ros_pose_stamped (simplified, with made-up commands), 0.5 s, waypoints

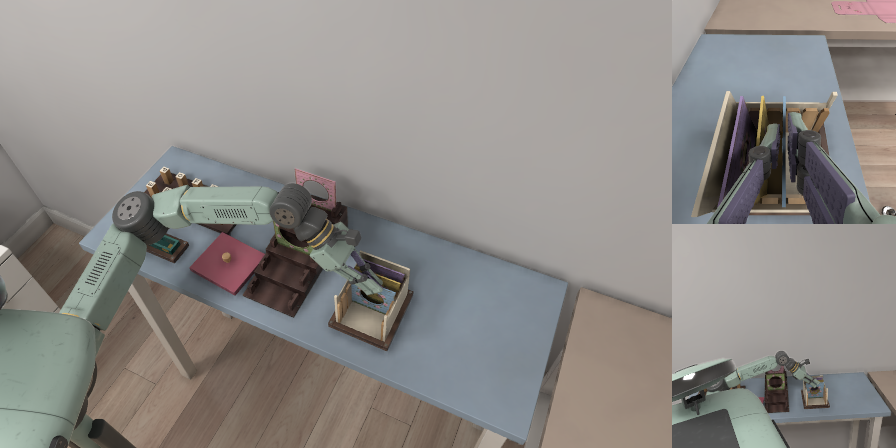R 457 -611 1011, -29 -68 -68, -92 39 1, 8. Base. Camera -169 -607 1996, 62 7 -78, 6 -100 -4
pose: {position: {x: 0.4571, y: -0.6109, z: 1.0111}, orientation: {x: 0.508, y: -0.763, z: 0.219, w: 0.335}}
gripper: {position: 0.0080}
base: {forward: 0.0000, left: 0.0000, turn_left: 0.000}

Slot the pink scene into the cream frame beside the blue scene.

pose: {position: {x: 0.5087, y: -0.5737, z: 1.0852}, orientation: {x: 0.505, y: -0.758, z: 0.228, w: 0.345}}
gripper: {position: 0.0228}
base: {forward: 0.0002, left: 0.0000, turn_left: 0.000}
